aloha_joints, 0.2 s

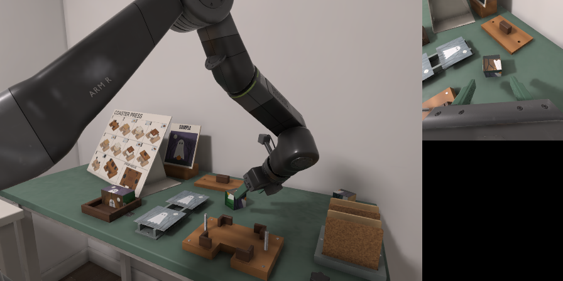R joints 25 60 63 51 64 -111, 666 -149 72, 35 61 -71, 86 -50 0, 72. Torso joints 470. Base. Camera 12 -379 366, 86 47 -20, 48 -88 1
[0.428, 1.043, 1.092, 0.897, 1.118, -1.932, 0.66, 0.470, 0.000, 0.000, 0.000]

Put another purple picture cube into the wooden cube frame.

[0.397, 1.084, 1.080, 0.925, 1.083, -1.955, 0.66, 0.470, 0.000, 0.000, 0.000]
